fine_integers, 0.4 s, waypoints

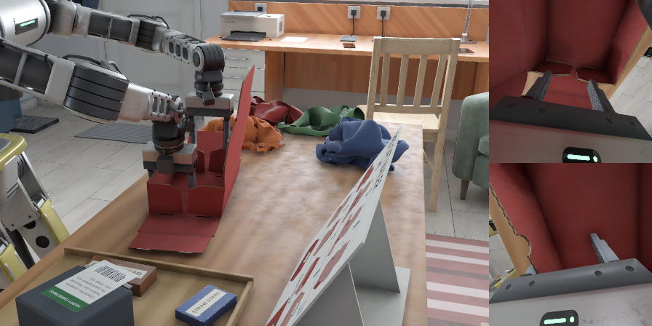R 397 -6 16, 2 14 -99, 99 -17 0, 73. L 468 144 89, 0 0 -100, -99 17 0, 69. Base. Camera 579 -1168 534, -2 93 -35, 100 2 1
39735,-627,1584,-23238,-19641,-1698,7314,46823,14352,8861,20284,-23970,26,6918,0,0,0

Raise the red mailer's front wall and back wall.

39798,-816,467,-23131,-19510,-1370,7344,46461,14453,7019,20188,-23856,-410,6914,4,-3,-1
